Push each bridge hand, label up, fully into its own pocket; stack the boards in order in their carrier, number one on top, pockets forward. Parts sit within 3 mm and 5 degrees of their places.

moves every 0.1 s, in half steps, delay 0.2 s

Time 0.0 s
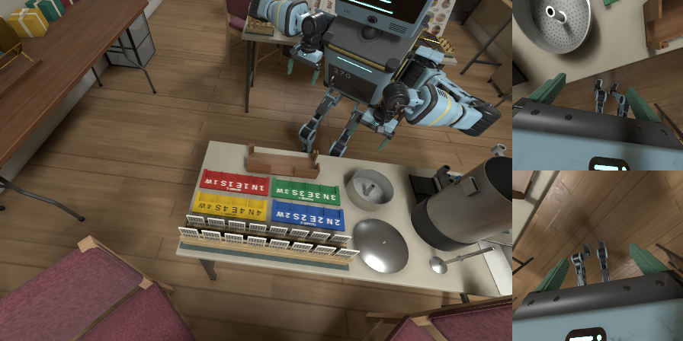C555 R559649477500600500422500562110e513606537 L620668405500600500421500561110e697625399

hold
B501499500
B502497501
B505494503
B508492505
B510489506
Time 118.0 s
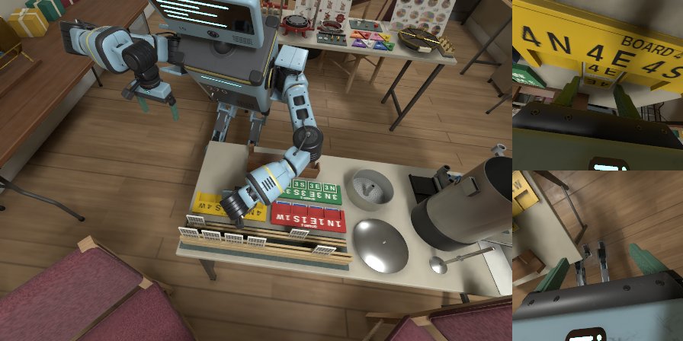C555 R424650409500600500405500531110e360606450 L499703363507583555401501512055e559638376

L505512551461500505500
L503516528462500507500
L500516500468500505500
L497508472475500503500
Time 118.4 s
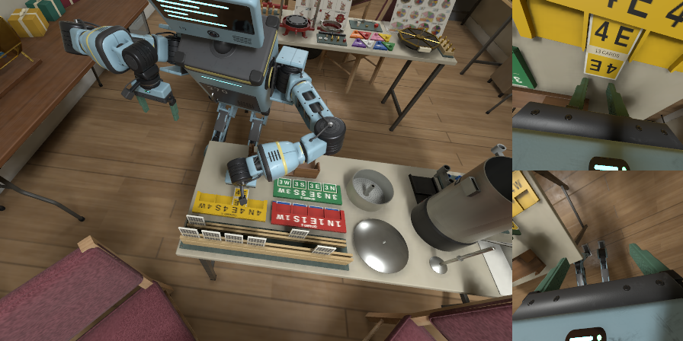C555 R424649410500600500405500531110e360606450 L500705374504596527401501512034e571633380

L495504456482500502500
L493502452484500502500
L495502461490500501500e492490497
L497500475496500500500e492492497
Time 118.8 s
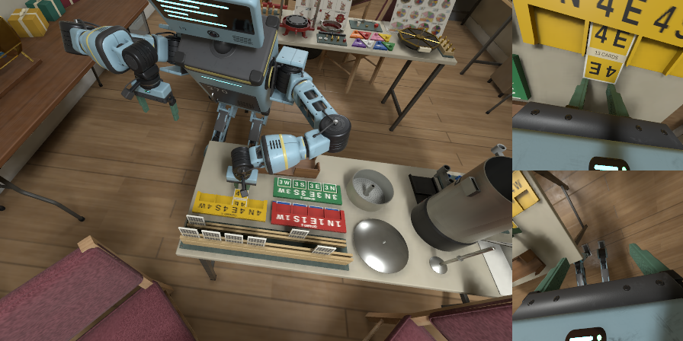C555 R424649410500600500405500531110e360606450 L500706367501600509401500511034e572632380

L500498486
L498498492
L499500494
hold
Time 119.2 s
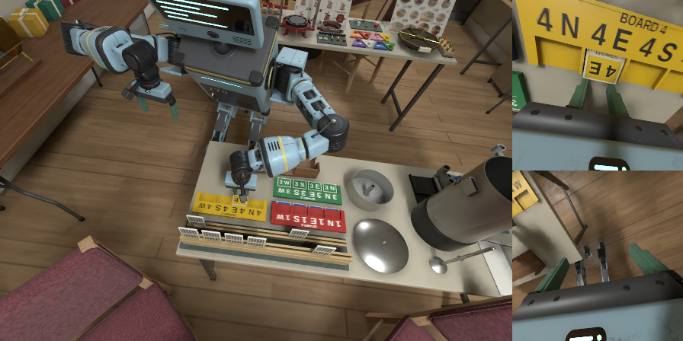C555 R424649410500600500405500531110e360606450 L499706362501600505401501511034e570631380

hold
hold
L500482500494500501500
L500460496484500502500
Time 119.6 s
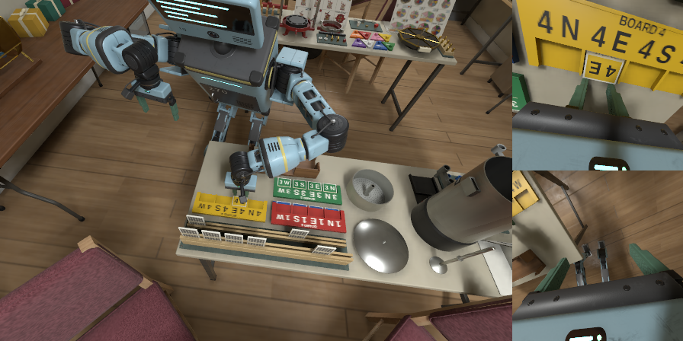C555 R424649410500600500405500531110e360606450 L499706362501600505401501511034e570631380

L500442481472500503500
L500434464459500504528
L497432446451500506500e516462513
L497434431445500507500e511464512
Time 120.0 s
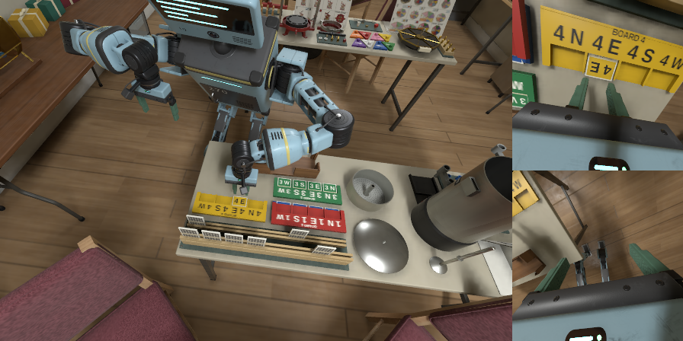C555 R424649410500600500405500531110e360606450 L499695357499599484401501511038e574625382

L496442421442500505500
L494450417441500507500
L494462413441500507500
L496474411443500506500
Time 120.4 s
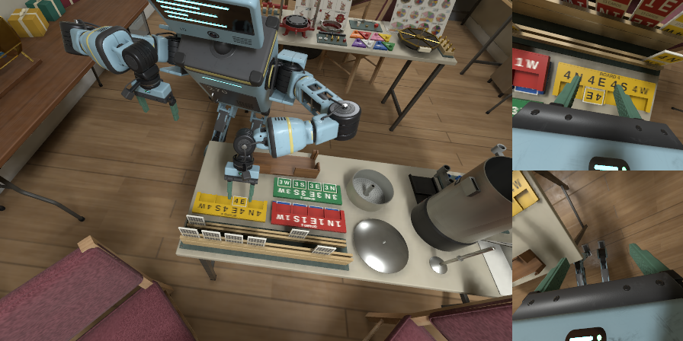C555 R424649410500600500405500531110e360606450 L498682340494583444401500511062e576620383

L495490420451500506500e491522492
L494502432461500505500e488524490
L496512452473500501500e488526492
L498516470483500501500e490520493
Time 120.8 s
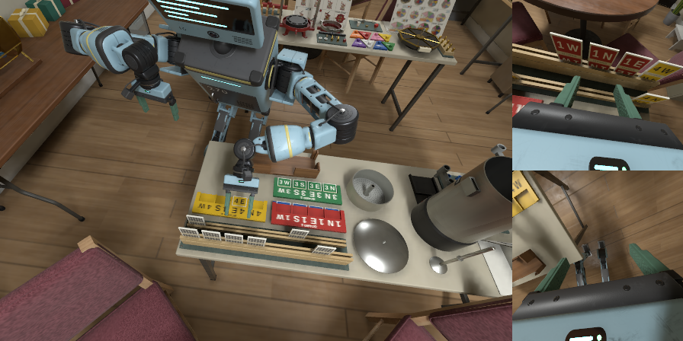C555 R424649410500600500405500531110e360606450 L496678323491557418401500511062e574625382

L500510486
hold
hold
hold
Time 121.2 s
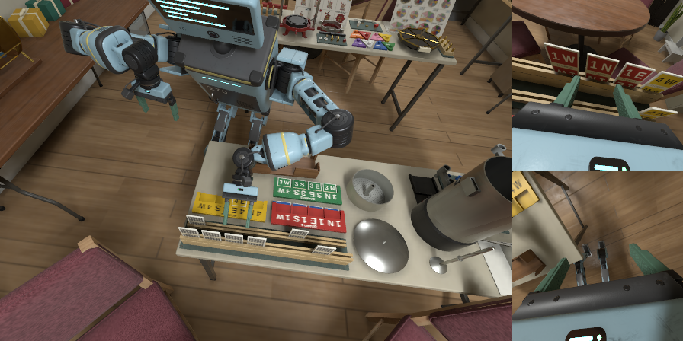C555 R424649410500600500405500531110e360606450 L496680319490550414401500511062e573627381

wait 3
L498514482
L496528466
L496530462
L496522466
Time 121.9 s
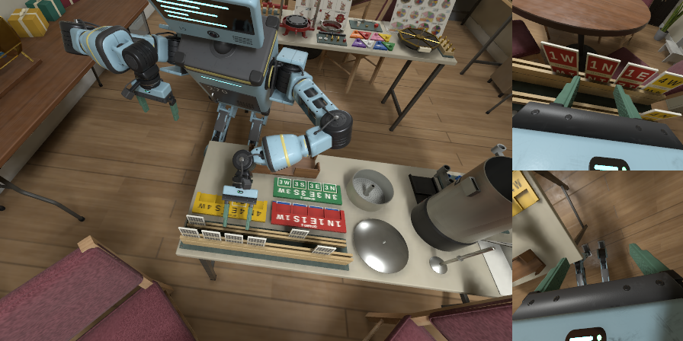C555 R424649410500600500405500531110e360606450 L496683315490551414401500511062e572629380

L496512476
L498508484
L500504493
hold
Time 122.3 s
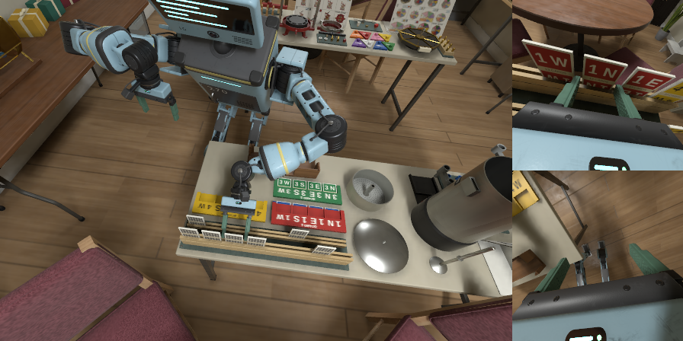C555 R424649410500600500405500531110e360606450 L495687310490551414401500511062e569632379

hold
L501500498500498500486
hold
L500500500500500500500
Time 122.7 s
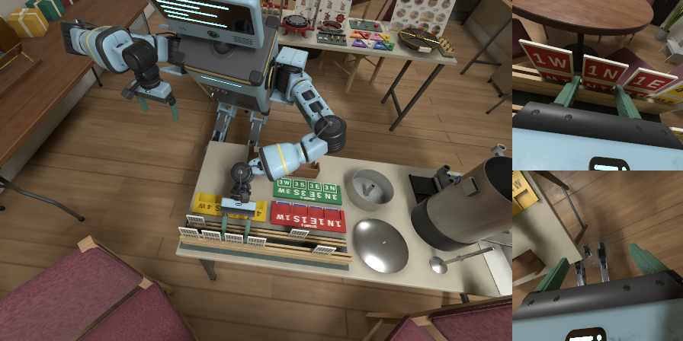C555 R424649410500600500405500531110e360606450 L495687309491551414401500511057e569632379

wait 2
L500492500e496486500
L500480500e497480501
L499464502
L500454500
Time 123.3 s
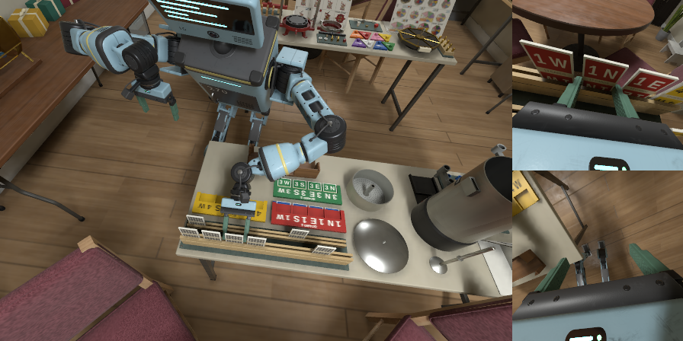C555 R424650410500600500405500531110e360606450 L495686309491550414401500511056e569630379

L500450500
L502452504
L510460528506500499500
L523468553511500498500e537470519
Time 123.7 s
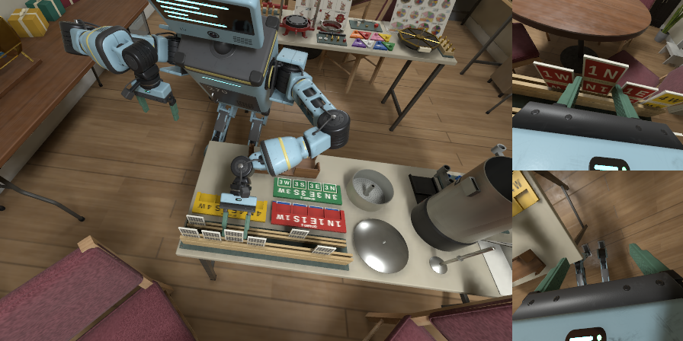C555 R424649410500600500405500531110e360606450 L495676309491550414401500511056e571625381

L549482565525500497500e553470529
L572498568544500495500e569474540
L588508562551500495500e575484546
L597512556551500495500e569492547
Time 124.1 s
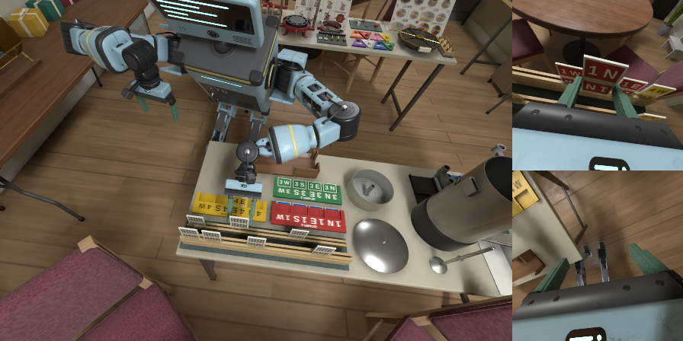C555 R424650410500600500405500531110e360607450 L503670321492563422401501511056e582620387

L603518550549500494500
L608522546547500494500
L613524540547498494500
L615526536545498496500
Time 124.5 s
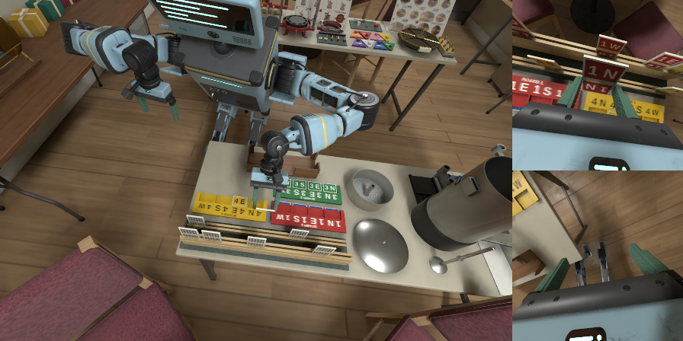C555 R424649410500600500405500531110e360606450 L525673333495587450401501511056e598620398

L615530532544500495500
L616534530542500494500
L616538527542500494500
L612540525539500495500
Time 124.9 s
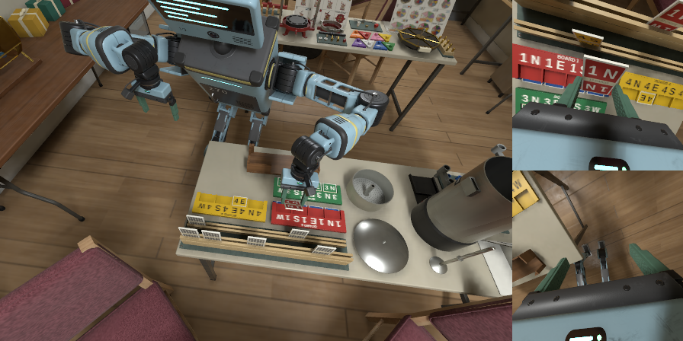C555 R424649410500600500405500531110e360606450 L550679341498598481401500511056e607626406

L599544524537500495500
L580546521532500495500
L551542517525498495500
L527534510517498496500
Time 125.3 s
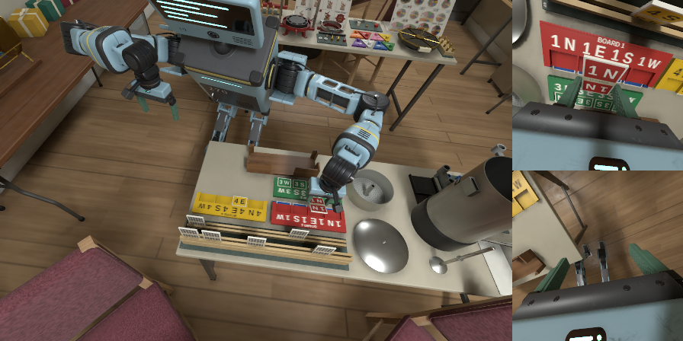C555 R424649410500600500405500531110e360606450 L573688346501599510401500511056e609630408

L511520505508500498500
hold
hold
hold
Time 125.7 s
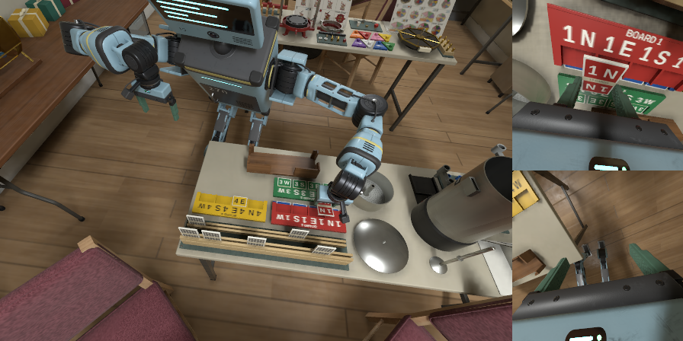C555 R424649410500600500405500531110e360606450 L578694348503598521401501511056e608631407

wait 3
L530506534520500499500
L560514565538498496500
L559524567547498494500e499506494
L542526549548500496500
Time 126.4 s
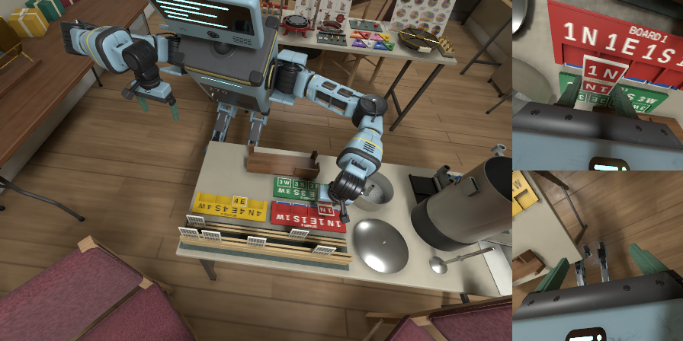C555 R424649410500600500405500531110e360606450 L583695353504595530401501511056e609633408

L522518514541500496500
L506510483531500496500
L498504463518502498500
L493504455508502498500
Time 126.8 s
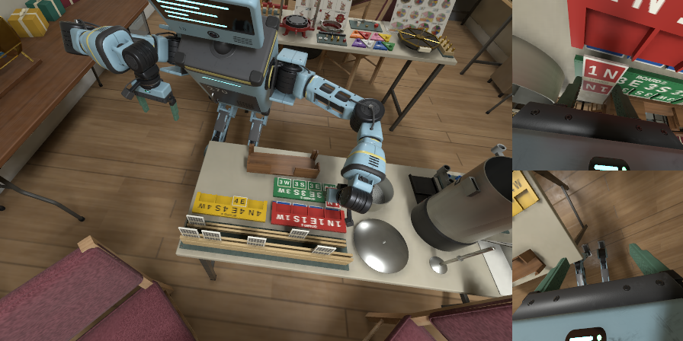C555 R424649410500600500405500531110e360606450 L590699360506580559400500510056e601634399

L493504455
L495502461
L497502475
L499502490
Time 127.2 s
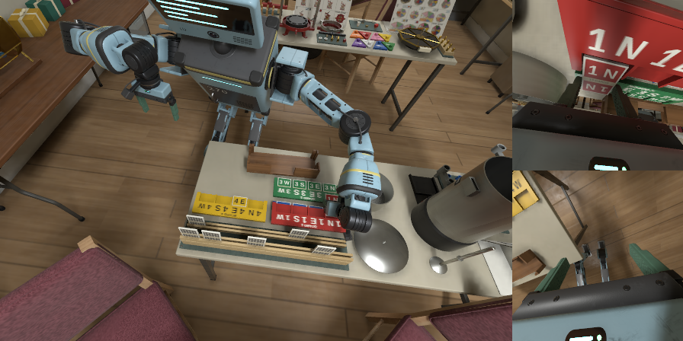C555 R424649410500600500405500531110e360606450 L589700351507576564401500511056e589637389

hold
L501500498500500500510
L501500498500498500506
L501500503498500499500
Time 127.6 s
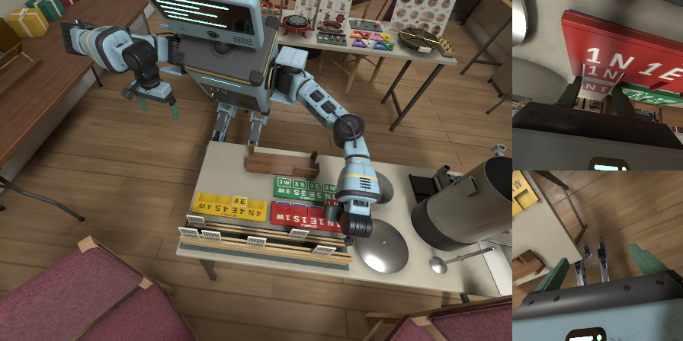C555 R424649410500600500405500531110e360606450 L589700349507577564401500511057e588637388

L503498514487500501500
L503494525475500503500e576468559
L503494533469500504472
L504500541466500504500
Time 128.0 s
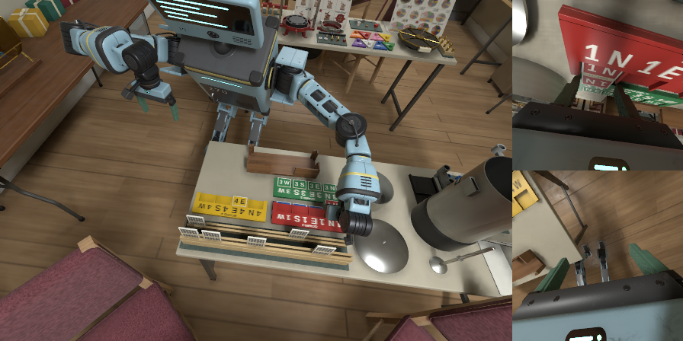C555 R424650409500600500405500531110e360606450 L589700350507581559401501510062e597634394

L506508549463500505500
L504512548462500507500
L501514527463500505500
L497514501466500504500
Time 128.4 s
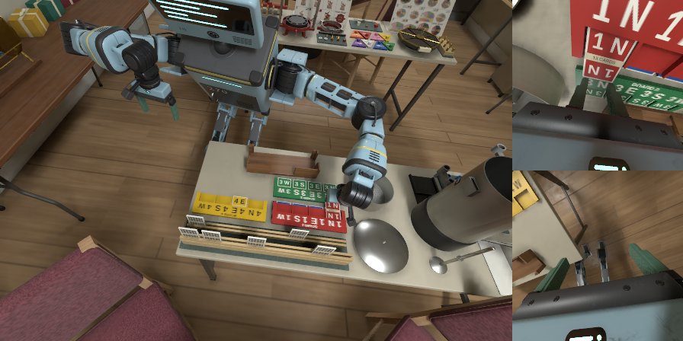C555 R424649410500600500405500531110e360606450 L590701360505594535401501511034e615635416

L494510472475500503500
L495506456482500502500
L496502452484500502500
L496500459489500502500
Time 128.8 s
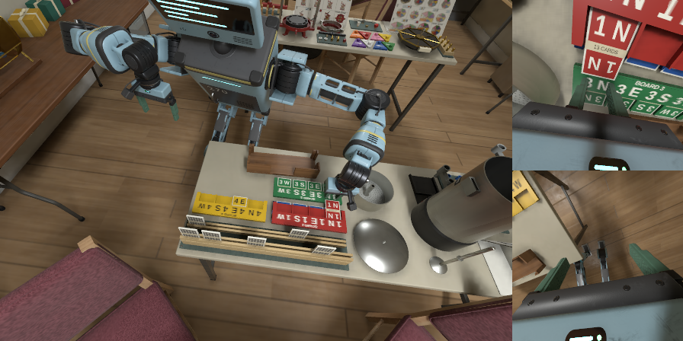C555 R424649410500600500405500531110e360606450 L590703358502599512401501510034e618637422

L499500473494500501500
L498500484
L498500492
hold
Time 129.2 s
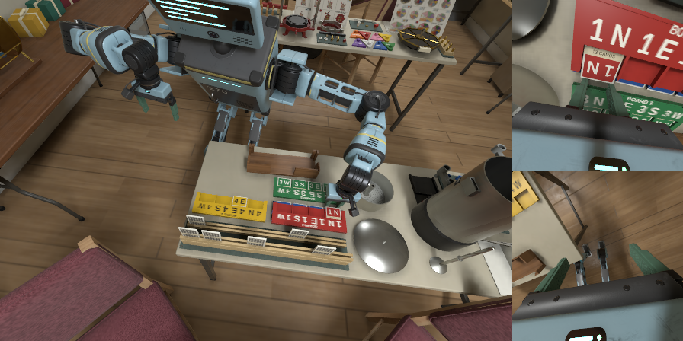C555 R424649410500600500405500531110e360606450 L589703351501600506401500510034e616636418

L501500498
hold
hold
L497482501493500500500
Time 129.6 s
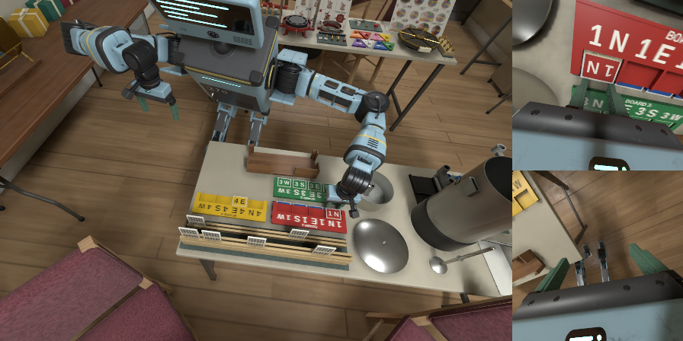C555 R424649410500600500405500531110e360606450 L589703350501600506401500510034e616636418

L492460497484500502500
L482444484472500503500
L473438468459500504528
L465438451451500506500
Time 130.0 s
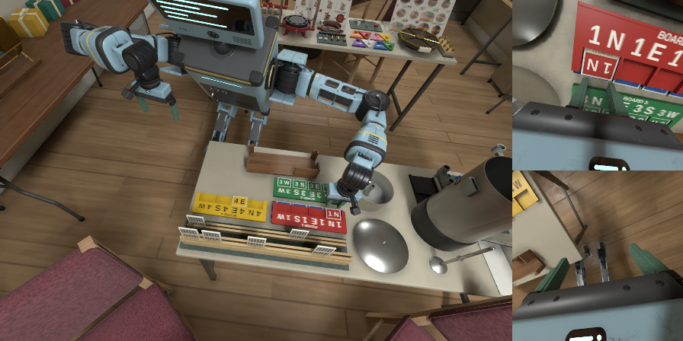C555 R424649410500600500405500531110e360606450 L588697349500600497401500510034e618636423

L457440438443500506500
L454448432442500505500
L454458425442500505500
L455470418441500507500
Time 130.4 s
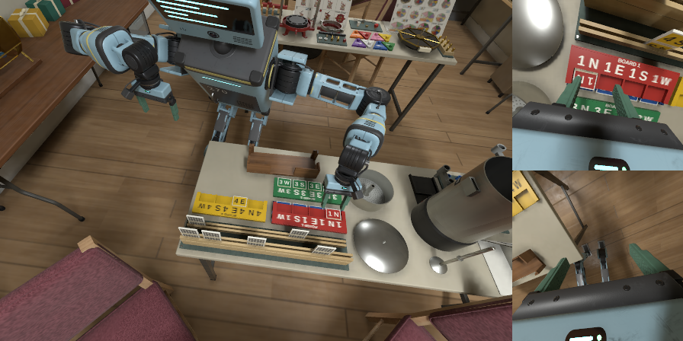C555 R424649410500600500405500531110e360606450 L579684337496591459401501510062e620637427

L457480420442502508500
L464494427451502506500
L474506438462500504500
L483514456473500501500e489496474
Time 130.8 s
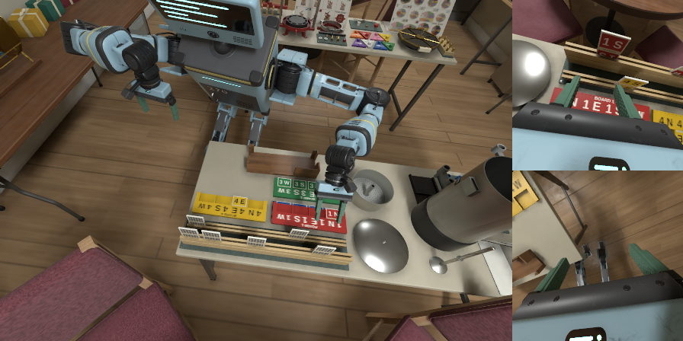C555 R424649410500600500405500531110e360606450 L570678320492565425401500511062e619637423

L492516471483502501500e493496481
L497510486492502502500e498498489
hold
hold
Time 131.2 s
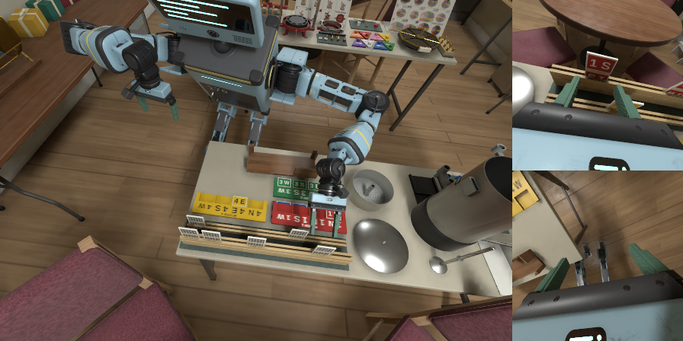C555 R424650410500600500405500531110e360606450 L566680311490551415401501512062e617636419

hold
hold
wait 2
L500514481
L498526466
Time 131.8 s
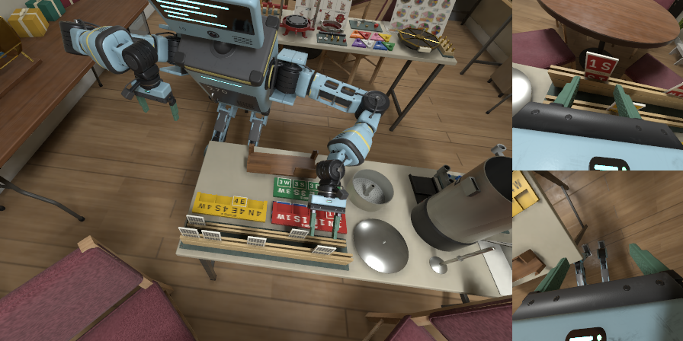C555 R424649410500600500405500531110e360606450 L566681311490551414401500512062e617636419

L496528462
L496522466500498500500
L497514475
L500508486
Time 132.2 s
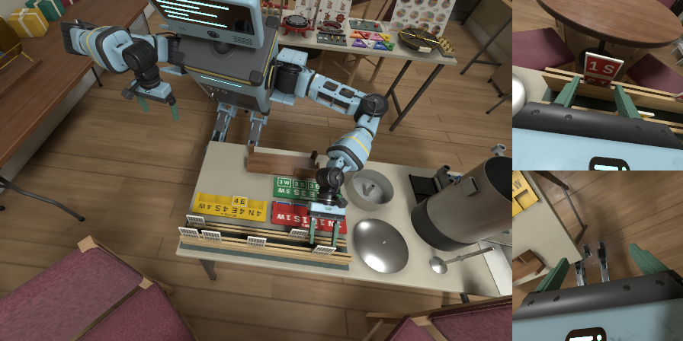C555 R424649410500600500405500531110e360606450 L566686304490551414401500512062e612636412

L502504494
hold
L498500499
L498500499500500500486
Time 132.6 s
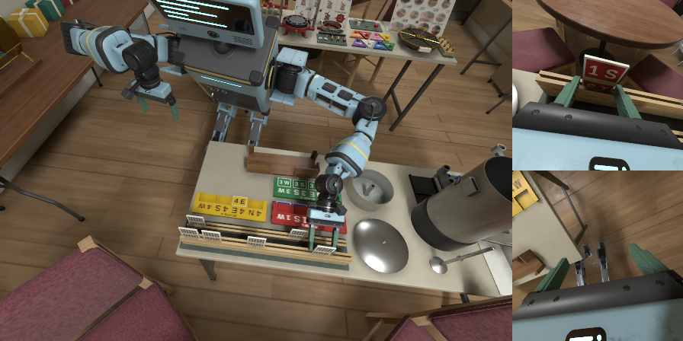C555 R424649410500600500405500531110e360606450 L566687301491551414401500511062e611636411

hold
hold
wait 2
L500492500
L500480500
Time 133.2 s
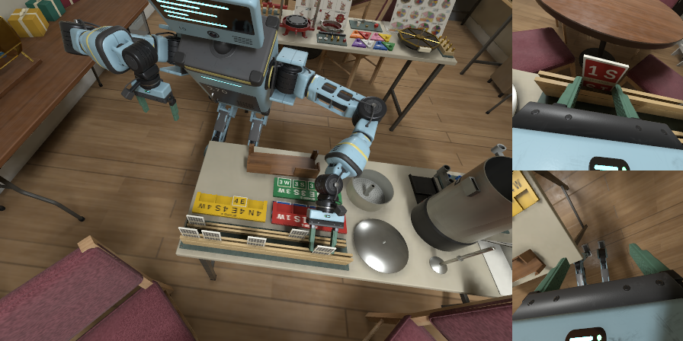C555 R424649410500600500405500531110e360606450 L566687301491551414401500511056e611636410

L500466500
L500454500
Re499500502 L500450500e505482508
L501450506
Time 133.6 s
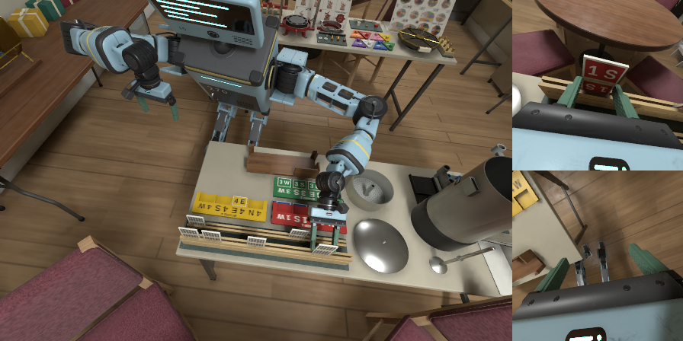C555 R424649410500600500405500531110e360606450 L566680301491551414401500511056e612635412

L501458532506500499500
L502470559516500498500
L502484578533500497500
L497498586551500495500
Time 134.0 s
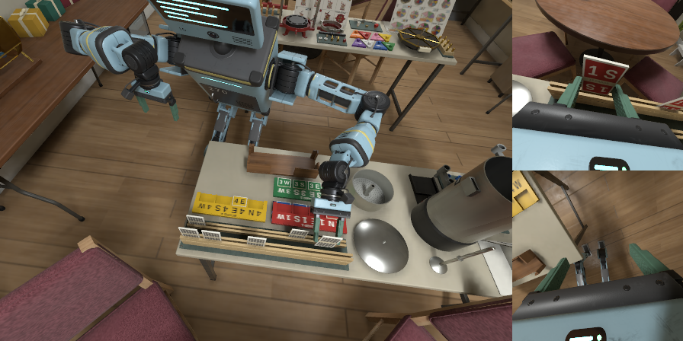C555 R424649410500600500405500531110e360606450 L566671308491555417401501511056e615633417

L489512586560502491500
L486522584565502492500
L484530580565500492500
L482534576565500492500
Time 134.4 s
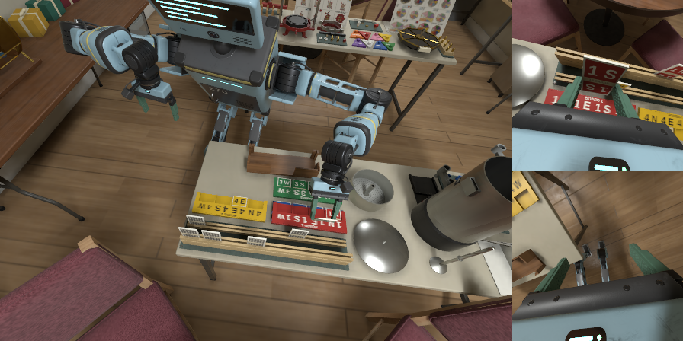C555 R424649410500600500405500531110e360606450 L564673327494584447401501512056e615631417

L479542570565500492500
L479550565564500494500
L482558557557500494500
L485560545548500493500
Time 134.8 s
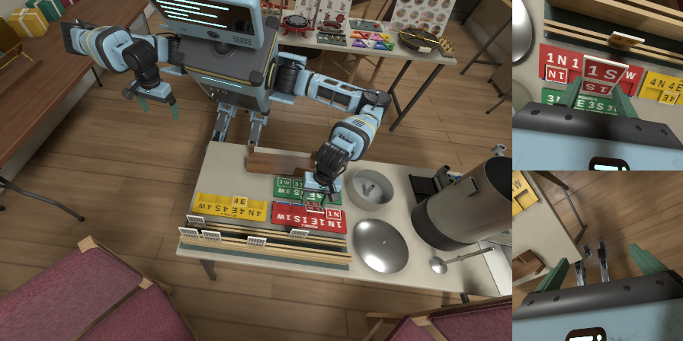C555 R424649410500600500405500531110e360606450 L560682343499600492401500512056e609627408

L490552530537500495500
L495540518523500498500
L499522509510500499500
hold
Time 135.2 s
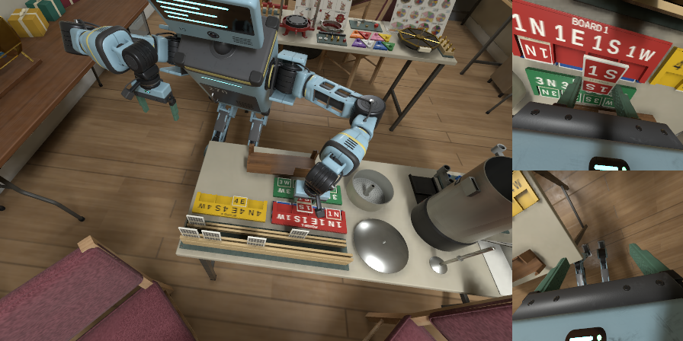C555 R424649410500600500405500531110e360606450 L558693350503598520401500512056e603628401

L500500500
hold
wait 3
L505508537521500497500e495496497
L508516569539500495500
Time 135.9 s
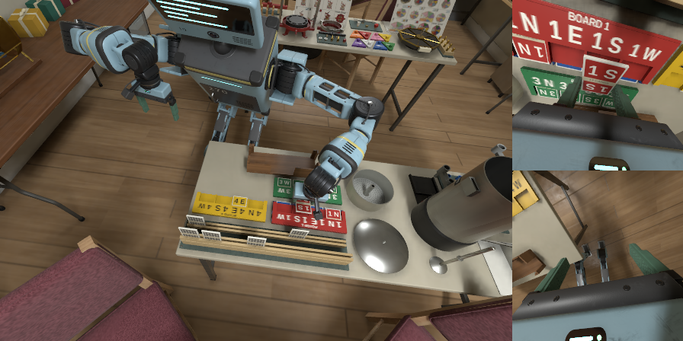C555 R424649410500600500405500531110e360606450 L558694350503598521401500512056e602629400

L508522569547500494500
L508526553549500494500
L502520518542498494500
L498510484529500495500
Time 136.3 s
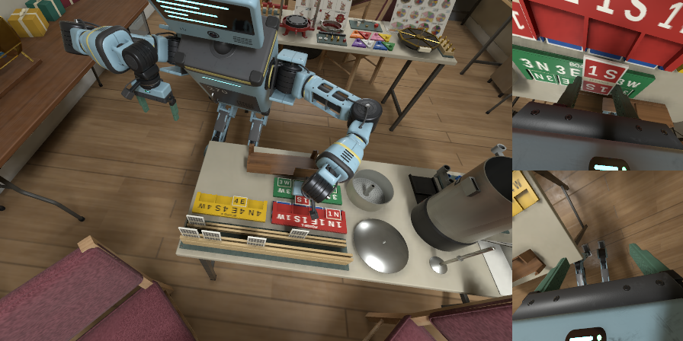C555 R424649410500600500405500531110e360606450 L560698364507585552401500512056e599631397

L495506463517500496500
L493504455507500500500
L493502455e455502471
L495502461
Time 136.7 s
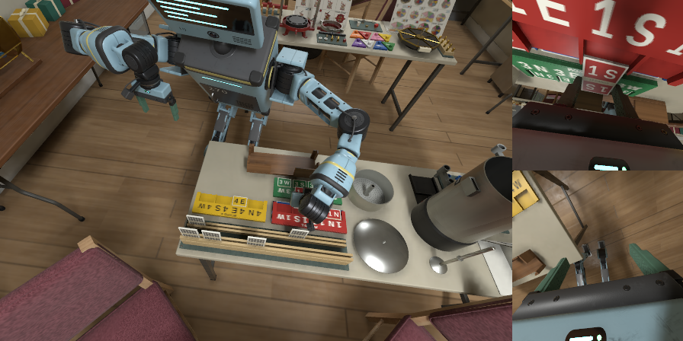C555 R424649410500600500405500531110e360606450 L559700358508576564401500512056e588634388

L497502475
L500502488
hold
L500502500501500498510
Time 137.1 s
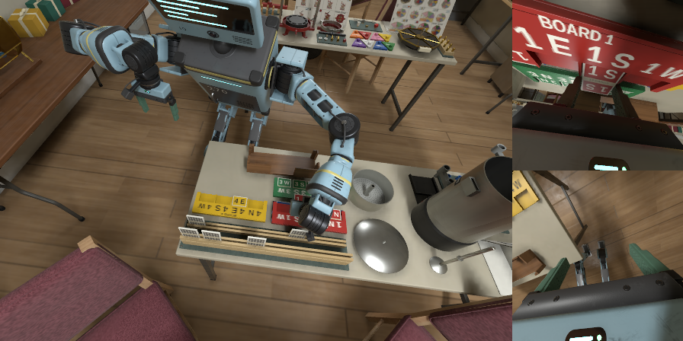C555 R424649410500600500405500531110e360606450 L558700352508576564401500512056e582634385

L500502500501500498506
L501500503497500501500
L504498517483500504500
L505494529468500505500
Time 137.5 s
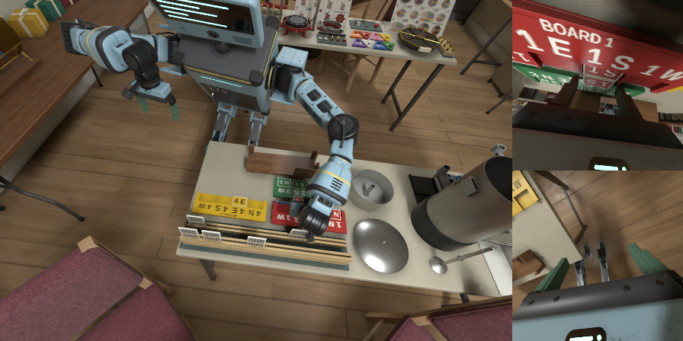C555 R424649410500600500405500531110e360606450 L558701352509577564401501512062e582634385

L506494542459500504472
L506502554459500504500
L506510554461500505500
L502516534462500507500
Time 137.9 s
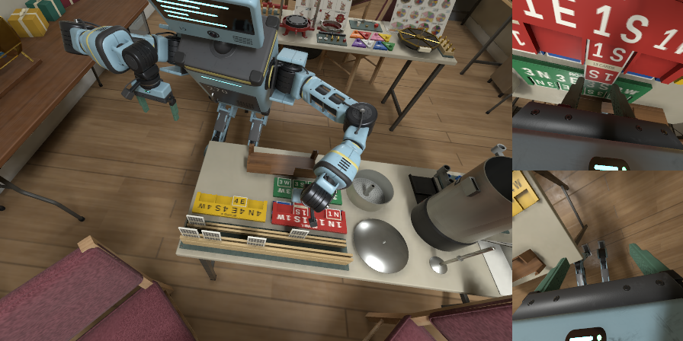C555 R424649410500600500405500531110e360606450 L559700361506592540401501512034e601631399

L499516509465500506500
L495510478473500504500
L494504458480500501500
Re499500502 L496502452484500502500e490490486
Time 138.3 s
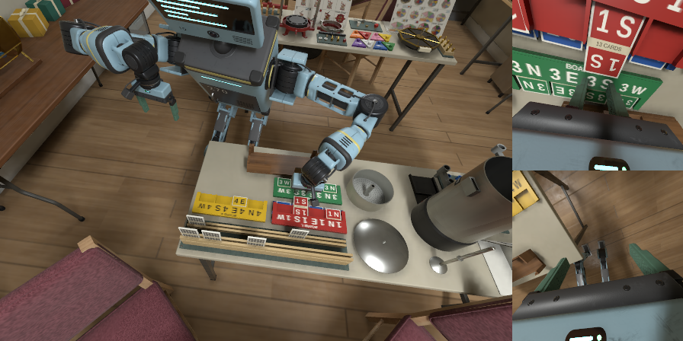C555 R424649410500600500405500531110e360606450 L559703363502599515401500512034e611633410

L497502457487500501500
L496500469
L496502483
L498500492
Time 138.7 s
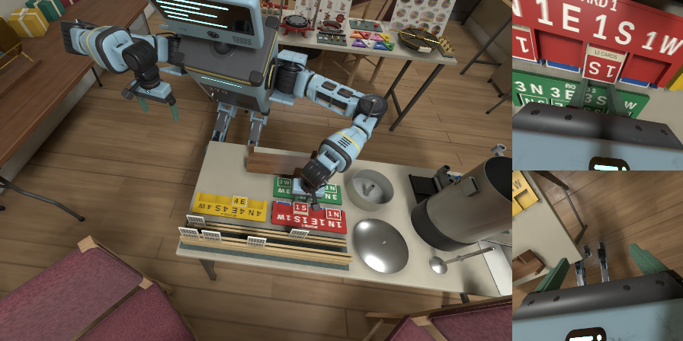C555 R424649410500600500405500531110e360606450 L559703355502600506401501512034e609632408

L500500496
hold
hold
hold
L499482502494500501500
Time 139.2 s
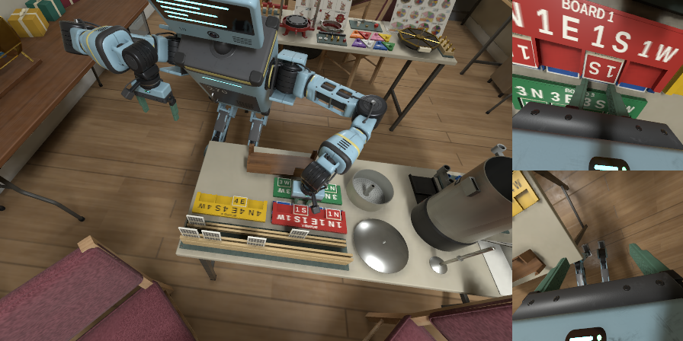C555 R424649410500600500405500531110e360606450 L558704353502600506401501512034e608631406

L497464501484500502500
L494456494472500503500
L493456486459500504528
L490462475448500507500
